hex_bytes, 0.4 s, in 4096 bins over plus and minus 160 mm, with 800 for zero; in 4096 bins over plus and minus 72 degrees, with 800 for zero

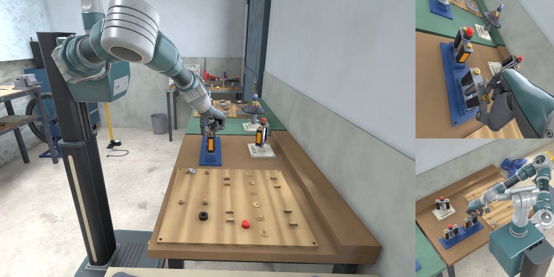R 14 337 844, 0 100 -1, 70 1 71, 7, tips 18 31 106, 18 63 108, 7 43 70, -10 41 61, -21 40 56. Base. Camera 440, 0 38 92, 100 -1 0

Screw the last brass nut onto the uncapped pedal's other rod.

7F18067ED7FE7FF756EE88008008008007F08007FA7FF8198018018167FD800814800800800
